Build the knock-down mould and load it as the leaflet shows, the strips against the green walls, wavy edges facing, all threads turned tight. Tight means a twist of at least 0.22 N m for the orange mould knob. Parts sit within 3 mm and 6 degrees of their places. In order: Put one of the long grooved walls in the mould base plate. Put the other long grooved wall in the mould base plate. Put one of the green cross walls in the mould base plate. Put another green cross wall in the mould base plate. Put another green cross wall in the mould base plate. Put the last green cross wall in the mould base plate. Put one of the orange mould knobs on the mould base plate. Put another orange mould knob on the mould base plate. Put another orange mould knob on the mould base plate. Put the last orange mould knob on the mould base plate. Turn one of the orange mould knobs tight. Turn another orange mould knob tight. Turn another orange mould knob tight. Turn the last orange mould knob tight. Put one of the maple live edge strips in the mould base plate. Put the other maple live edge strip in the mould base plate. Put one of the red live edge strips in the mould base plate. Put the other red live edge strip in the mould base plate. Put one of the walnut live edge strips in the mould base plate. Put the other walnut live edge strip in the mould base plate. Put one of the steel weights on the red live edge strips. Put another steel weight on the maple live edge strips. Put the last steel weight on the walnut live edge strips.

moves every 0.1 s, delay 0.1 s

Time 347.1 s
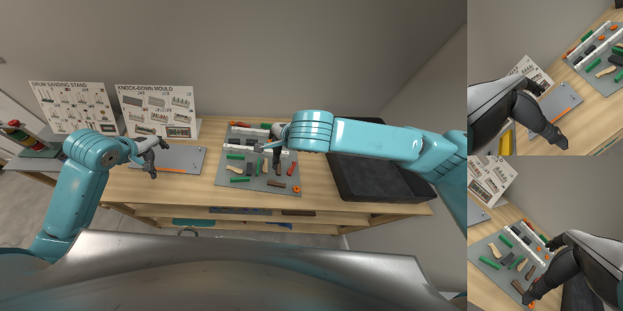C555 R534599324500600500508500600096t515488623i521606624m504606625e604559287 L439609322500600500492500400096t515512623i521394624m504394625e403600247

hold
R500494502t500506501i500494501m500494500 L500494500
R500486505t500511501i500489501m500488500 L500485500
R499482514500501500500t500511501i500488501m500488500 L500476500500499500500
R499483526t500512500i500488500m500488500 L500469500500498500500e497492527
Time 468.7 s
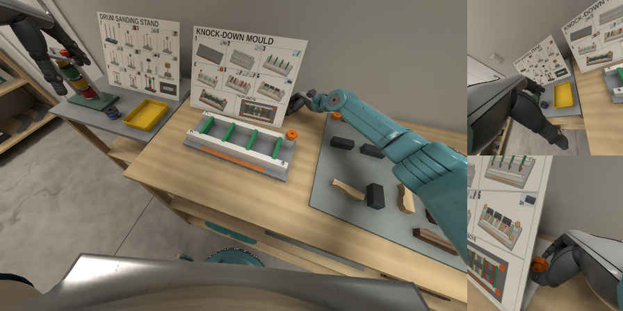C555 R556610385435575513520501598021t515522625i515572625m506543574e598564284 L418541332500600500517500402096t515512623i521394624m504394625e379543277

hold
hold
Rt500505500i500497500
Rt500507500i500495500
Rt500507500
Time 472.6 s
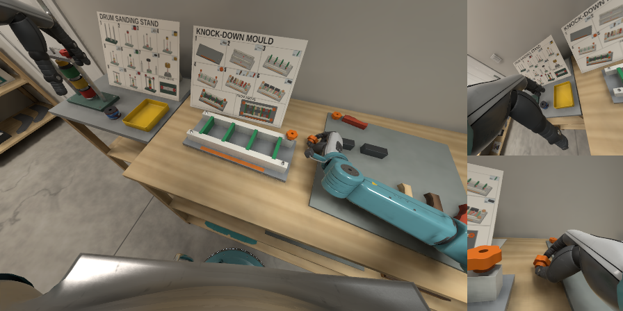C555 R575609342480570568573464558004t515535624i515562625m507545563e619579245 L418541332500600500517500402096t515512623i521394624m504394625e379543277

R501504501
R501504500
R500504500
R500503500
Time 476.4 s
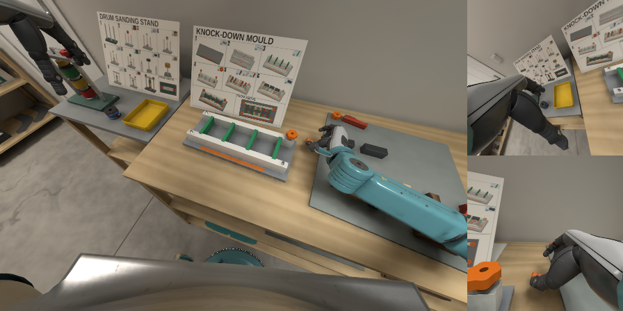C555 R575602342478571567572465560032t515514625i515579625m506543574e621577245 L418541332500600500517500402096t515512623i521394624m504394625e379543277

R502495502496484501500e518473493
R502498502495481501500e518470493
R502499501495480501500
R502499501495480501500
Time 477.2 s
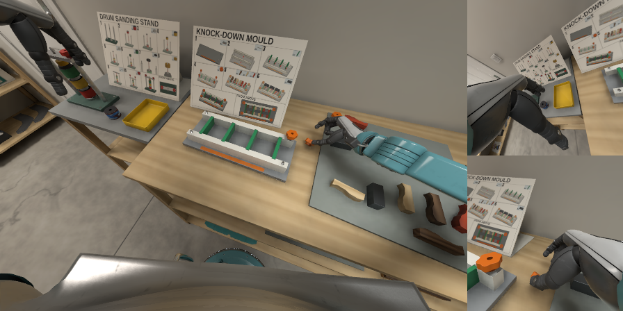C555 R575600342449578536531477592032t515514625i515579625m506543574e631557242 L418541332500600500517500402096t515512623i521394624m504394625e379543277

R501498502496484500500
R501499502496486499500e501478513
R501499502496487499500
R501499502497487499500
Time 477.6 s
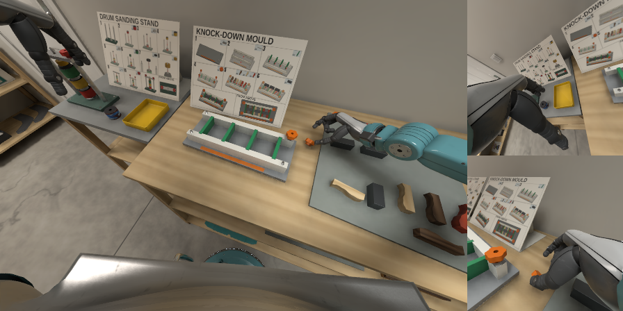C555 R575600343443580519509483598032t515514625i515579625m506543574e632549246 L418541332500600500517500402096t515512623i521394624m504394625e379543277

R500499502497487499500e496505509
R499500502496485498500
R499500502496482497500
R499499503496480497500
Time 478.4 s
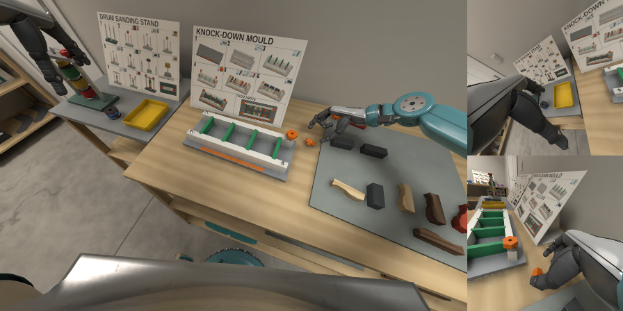C555 R575600343448584482460494591032t515514625i515579625m506543574e626552260 L418541332500600500517500402096t515512623i521394624m504394625e379543277

R498500503497480496500
R499500502498485497500
R499501501499493498500
hold
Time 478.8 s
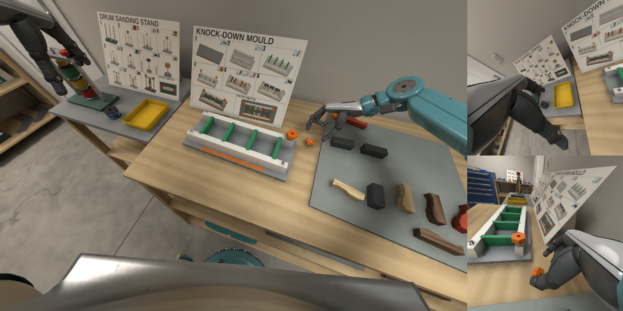C555 R575599343458585467438500579032t515514625i515579625m506543574e619553271 L418541332500600500517500402096t515512623i521394624m504394625e379543277

hold
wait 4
R501500500
hold
hold
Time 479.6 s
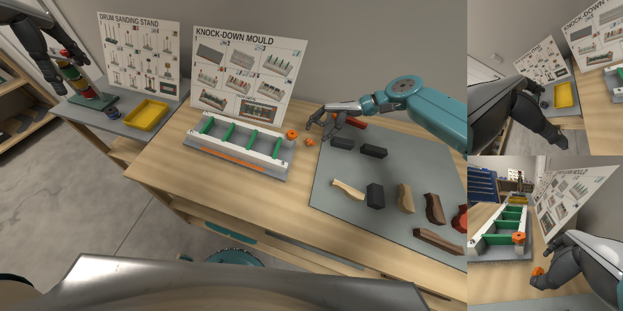C555 R575600344459585467438500579032t515514625i515579625m506543574e618553271 L418541332500600500517500402096t515512623i521394624m504394625e379543277

hold
R500507500505491504500t500501500i500499500
R500515501509483508500t500506499i500493499m500500499
R500520501510481510500t500501500i500498500m500500501
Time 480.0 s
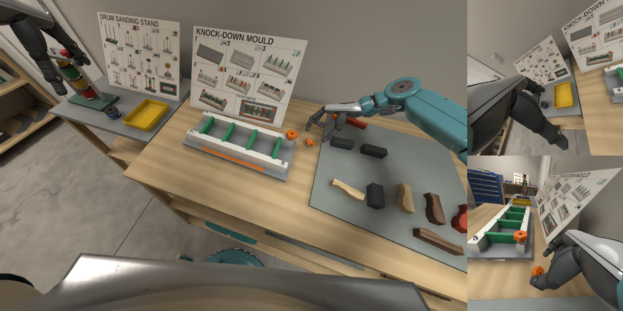C555 R575602344458585468432494573031t515515625i515579625m506543574e617554272 L418541332500600500517500402096t515512623i521394624m504394625e379543277

R500520501508484509500t500507499i500493499m500500499
R500519500505491505500t500499500i500502500m500500501
R500516500502497502500
R500510499
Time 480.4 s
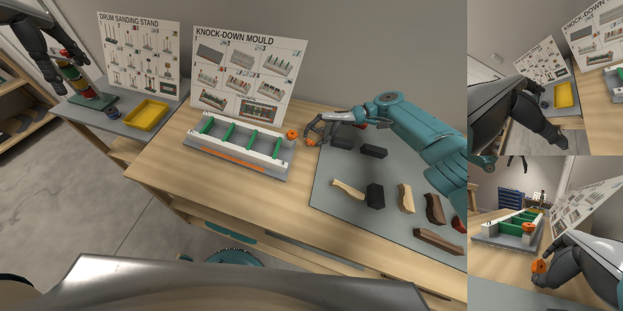C555 R575609344455583468421480558025t515519624i515575625m506543574e607560279 L418541332500600500517500402096t515512623i521394624m504394625e379543277

R500504500
hold
hold
Rt500503500i500499500
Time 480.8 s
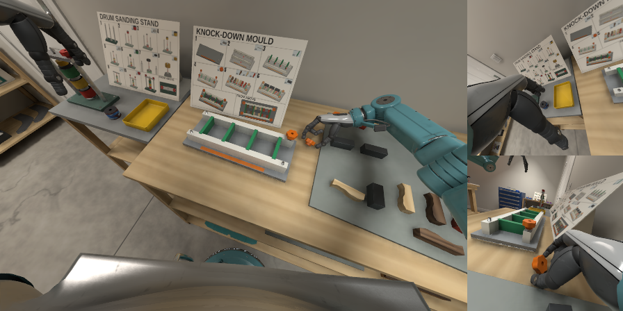C555 R575611344455583468421480558028t515517624i515577625m506543574e606561280 L418541332500600500517500402096t515512623i521394624m504394625e379543277

Rt500505500i500493500
Rt500505500i500490501
Rt500504500i500496500
Rt500504500i500496500
Rt499500500i500498500
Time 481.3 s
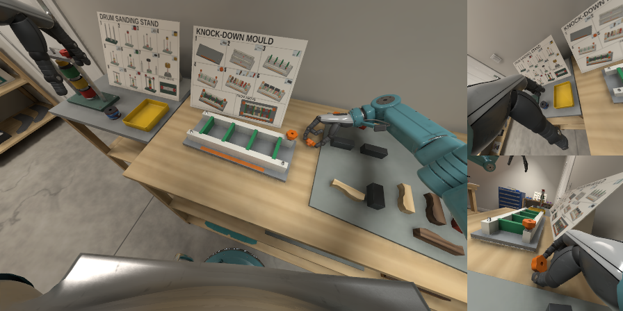C555 R575611344455583468421480558020t515521624i515570626m506543574e606561280 L418541332500600500517500402096t515512623i521394624m504394625e379543277

Rt500511498i501486497m500500498
Rt501518495i502480494m500500497
R500499500t502516496i502483495m500500497
R500494500t502516496m500500497
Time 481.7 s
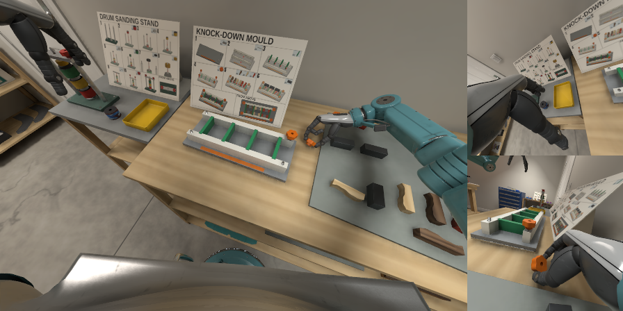C555 R575611344455583468421480558017t515523624i515567625m506543573e606561280 L418541332500600500517500402096t515512623i521394624m504394625e379543277

R500488500m500500497
R500484500t501515497i502485496m500500497
R499483500m500500497
R499480500501500499500e511488495
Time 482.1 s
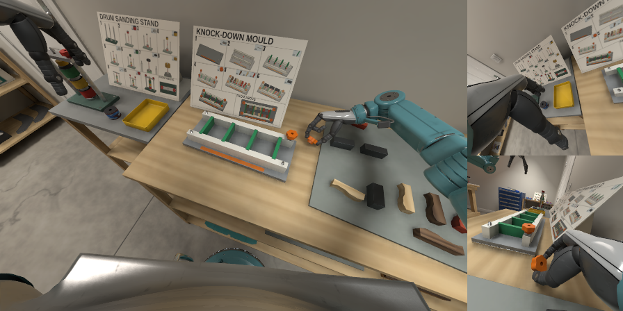C555 R575607344455583468421480558017t516523624i515567625m506543569e608560279 L418541332500600500517500402096t515512623i521394624m504394625e379543277

R499476500502501498500t501514497i503486497m500500497
R495469501504503495500i502486497m500500497
R488465504507504493500m500500497
R474467511509506489500t500513497i501487496m500501498
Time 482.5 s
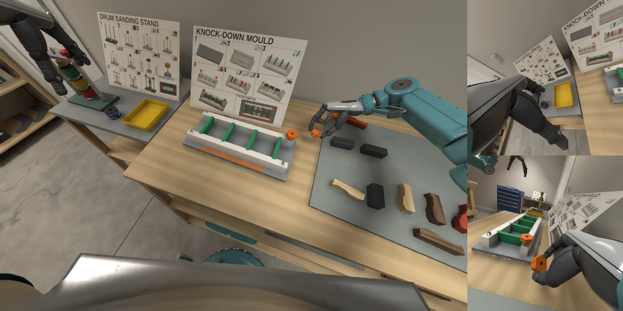C555 R574597344458586472422481559017t515523624i515567625m506544565e614554276 L418541332500600500517500402096t515512623i521394624m504394625e379543277

R459474518511507486500t500511498i502488497
R447485523513509483500m500501499e493481512
R441495525515510481500t500512498e484480520
R438499526515510480500t501514497i502487497
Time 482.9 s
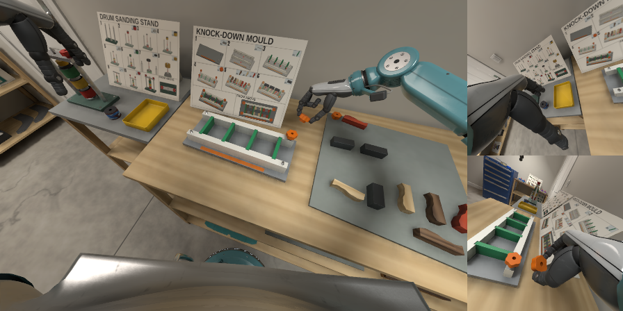C555 R559587352475596489425488565018t515523624i515567625m506545563e615547277 L418541332500600500517500402096t515512623i521394624m504394625e379543277

R438500527514509479500t501515496i502486496
R442500526512509481500t501514497
R448500523510508483500t501513497i502487496
R457501520508506486500
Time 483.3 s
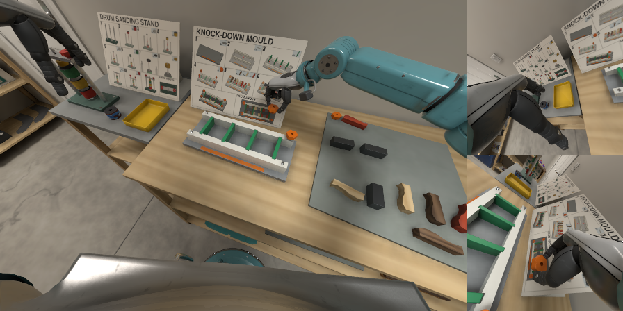C555 R535587364504599509431496573017t515523624i515567625m506545563e600539290 L418542332500600500517500402096t515512623i521394624m504394625e379543277

R464501518506505489500e454491518
R472501514504504492500t501517496i502483495
R479501510503503495500t502519495i503481494
R489500506
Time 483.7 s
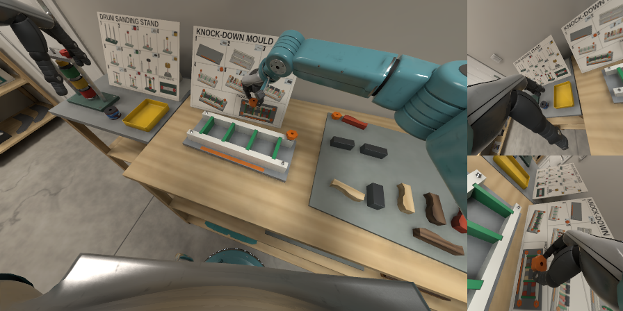C555 R520587371521596517437500577017t515523624i515567625m506545563e581535298 L418541332500600500517500402096t515512623i521394624m504394625e379543277

R496500502501500499500
Rt502519495
Rt502520495i502480494
B500499501
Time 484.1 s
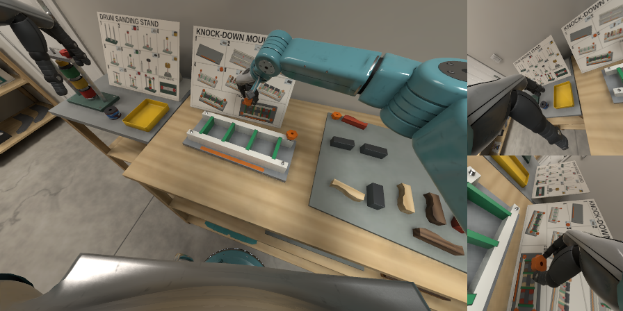C555 R517587373523596518438501578017t515524624i516567625m506545563e576535299 L418541332500600500517500402096t515512623i521394624m504394625e379543277

B500499511
Rt502519495 B500500527
Rt502518496i503482495 B500500544
Rt502517496i503483495 B501499555
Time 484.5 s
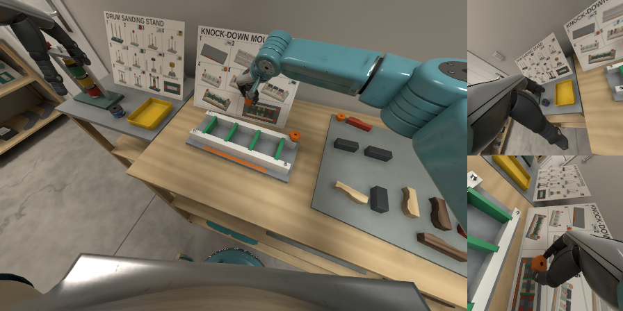C555 R517587373523596518438500578017t515524624i515567625m506545563e576535299 L417541332500600500517500402096t515512623i521394624m504394625e378543277

Rt501516496i502484495 B501499558
Rt501515497i502485496 B500499553
Rt501514497 B500499541
B500500524
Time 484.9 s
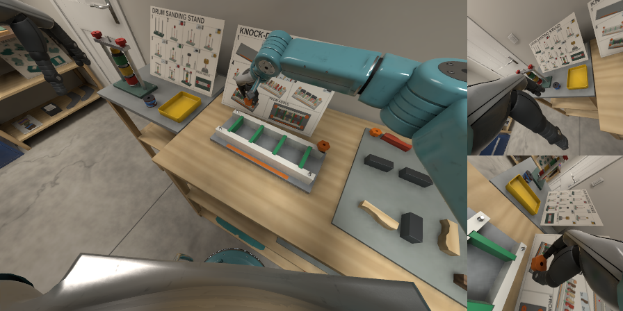C555 R517587373524596518438501578017t515524624i515567625m506545563e576535299 L418541332500600500517500402096t515512623i521394624m504394625e379543277

Rt501514497i502486497
hold
Rt501513497i502487496
Rt501511498i502488497
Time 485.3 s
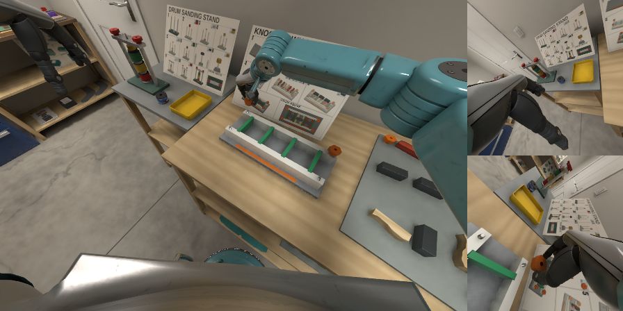C555 R517587373524595518438501578017t515523624i515567626m506545563e576535299 L418541332500600500517500402096t515512623i521394624m504394625e379543277

Rt500509498i501490497
Rt500510498
Rt500511497i501489497
Rt500514497i502487497
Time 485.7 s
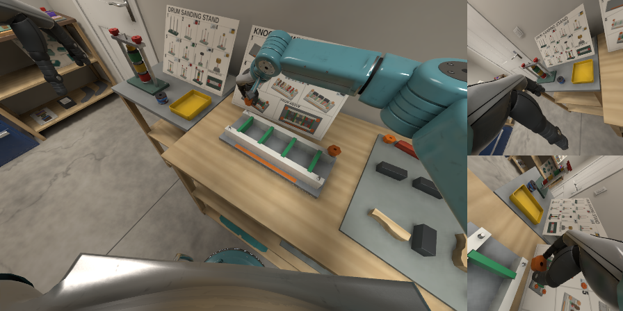C555 R517587373523595518437500578018t515523624i515567625m506545563e576535299 L418541332500600500517500402096t515512623i521394624m504394625e379543277

Rt501515496i503486496
Rt501517496i503484495
hold
R498504501t501518496i502482495
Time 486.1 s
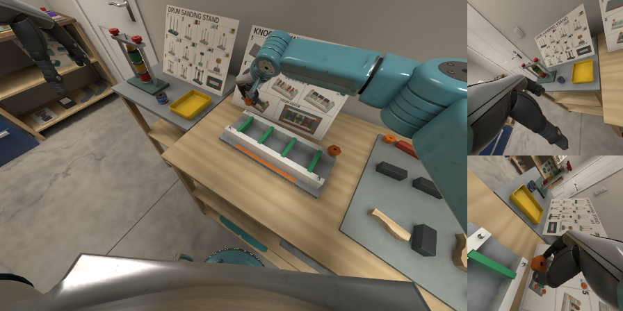C555 R517587373523595518438500578017t515523624i516567625m506545563e576535299 L418541332500600500517500402096t515512623i521394624m504394625e379543277

R495508502t502519495i503481494
R496509501500499501500t502520495i503481494
R499507500t502519495
R501504500
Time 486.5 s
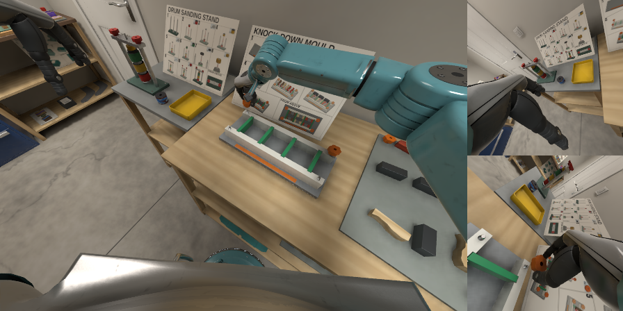C555 R515589373523596518437500578017t515524624i516567625m506545563e575537299 L418541332500600500517500402096t515512623i521394624m504394625e379543277

hold
hold
hold
hold
R501505502498500500500
